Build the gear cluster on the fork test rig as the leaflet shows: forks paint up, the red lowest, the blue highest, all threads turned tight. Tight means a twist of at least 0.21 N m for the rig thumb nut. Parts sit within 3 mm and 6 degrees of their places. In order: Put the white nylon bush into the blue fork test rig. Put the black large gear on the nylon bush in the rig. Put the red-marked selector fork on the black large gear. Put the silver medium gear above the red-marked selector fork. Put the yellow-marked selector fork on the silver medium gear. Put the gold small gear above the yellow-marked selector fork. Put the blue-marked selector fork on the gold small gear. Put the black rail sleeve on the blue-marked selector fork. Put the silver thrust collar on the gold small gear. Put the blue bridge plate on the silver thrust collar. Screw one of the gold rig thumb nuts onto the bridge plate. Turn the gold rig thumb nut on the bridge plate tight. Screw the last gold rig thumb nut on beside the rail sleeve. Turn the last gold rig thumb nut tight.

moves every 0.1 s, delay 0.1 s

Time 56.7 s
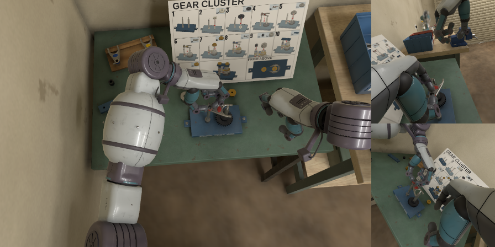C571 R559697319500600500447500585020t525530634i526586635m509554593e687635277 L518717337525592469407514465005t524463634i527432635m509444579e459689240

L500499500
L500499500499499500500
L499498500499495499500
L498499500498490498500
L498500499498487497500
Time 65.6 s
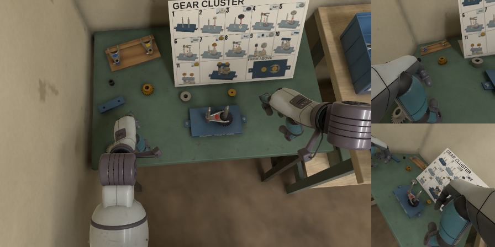C571 R559697319500600500447500585020t525530634i526586635m509554593e687635277 L462738321523596517547504412021t524470633i525413635m509445593e462726178

L462496470495474502500
L470498476495479502500
L479499483496485501500
L489500492
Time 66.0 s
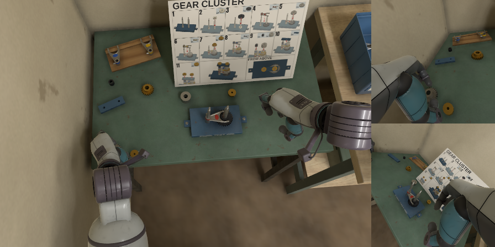C571 R559698319500600500447500585020t525530634i526586635m509554593e687635277 L446737309515597518575501433021t524470633i525413635m509445593e466728174

L497501497499497501500
L500501500499499501500
hold
L499501501
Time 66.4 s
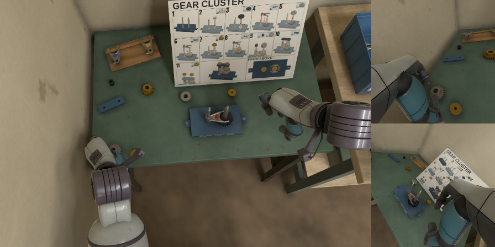C571 R559698319500600500447500585020t525530634i526586635m509554593e687635277 L443737307514597518579500439021t524470633i525413635m509445593e467729173

L496506505
L493510510
L493514511500501500500
L494516509
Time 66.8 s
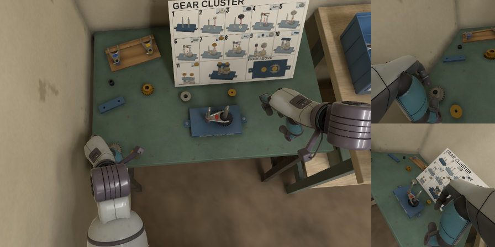C571 R559698319500600500447500585020t525530634i526586635m509554593e687635277 L442739309513598517579500439021t524470633i525413635m509445593e467728175

L496516505
L499514502500500500500
L500512500
L500508500
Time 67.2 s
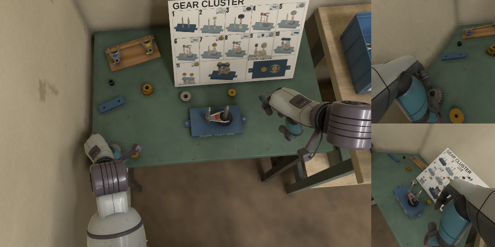C571 R559698319500600500447500585020t525530634i526586635m508554593e687635277 L440745312514598517579500438021t524470633i525413635m509445593e467728176

hold
hold
hold
Lt500497500i501504500
Lt500496500i501505500
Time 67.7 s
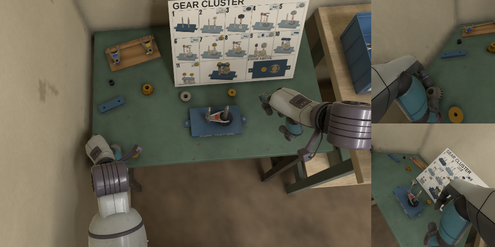C571 R559698319500600500447500585020t525530634i526586635m509554593e687635277 L440747312514598517579500438020t524470633i525414635m509445593e468729175

Lt500496500i501505500
Lt500497500i500505500
Li500505500
Lt500498500i501505500
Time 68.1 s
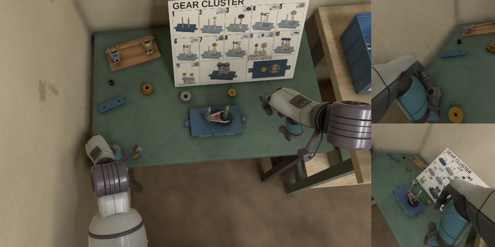C571 R559698319500600500447500585020t525530634i526586635m509554593e687635277 L440747312514598517579500438013t524466633i526419635m509445593e468729175

Lt500497500i500499500
Lt500499499i500502499
Lt500494497i501508496m500500497
Lt501489495i502514494m500501496
L500499500t501487494i502514493m500500496
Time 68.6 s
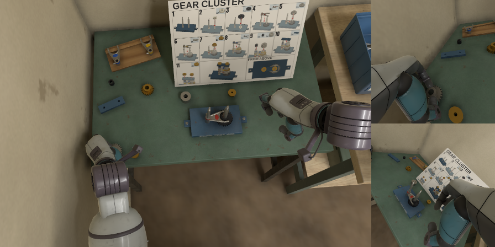C571 R559698319500600500447500585020t525530634i526586635m509554593e687635277 L440747311514598517579500438010t524464633i526423635m509445592e468729175

L500497500t502486494i503515493m500500496
L500495500499500500500t501486495m500500496
L500491500m500500496
L500489500m500500496
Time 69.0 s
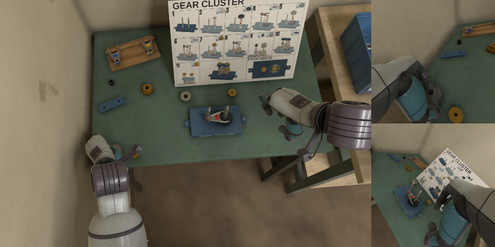C571 R559698319500600500447500585020t525530634i526586635m509554593e687635277 L440746311514598517579499438008t525463632i527423635m509445586e467729176

L500488500
L500489501m500500496
L500492501
L499495500
